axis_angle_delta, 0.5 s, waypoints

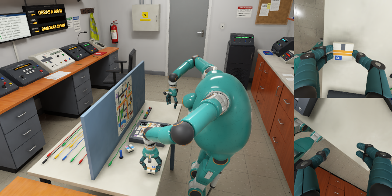R 308 -283 119, 1 0 -100, 69 -72 0, 68, tips 0 -43 146, 12 42 146, -12 42 147. L 318 361 33, -3 0 -100, 99 14 -3, 44, tips 0 31 145, 12 -31 146, -12 -31 147. Base. Camera 85 1243 910, 25 -87 -43, -96 -27 -1

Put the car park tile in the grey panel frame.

right position: 0.0 0.0 0.0; gripper: 6.8; thumb: 0.0 0.0 0.0; index: 0.0 0.0 0.0; middle: 0.0 0.0 0.0
left position: 0.1 -0.8 3.6; rotation: 0.00 0.00 -1.00 5.6; gripper: 2.9; thumb: 0.0 -1.3 -0.3; index: 0.0 1.0 -0.2; middle: 0.0 1.0 -0.2
base: 0.0 0.0 0.0
